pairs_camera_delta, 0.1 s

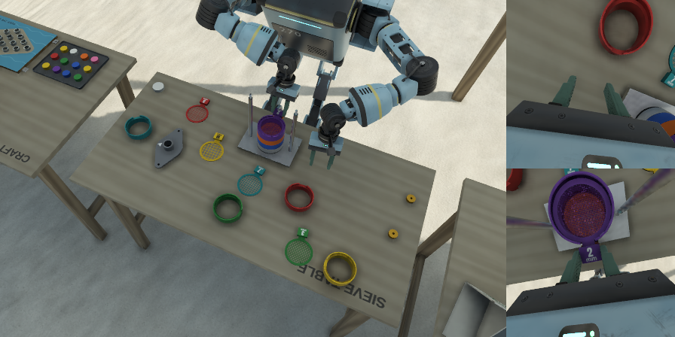R 98 -217 1437, -11 71 70, -91 -36 21, 35. L 243 -17 1377, -7 72 69, -97 -22 13, 53. Base. Camera 1241, 1 -52 -85

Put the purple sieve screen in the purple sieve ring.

R: position x=+0 y=+1 z=+1 grip=+18 | L: position x=+0 y=+0 z=+0
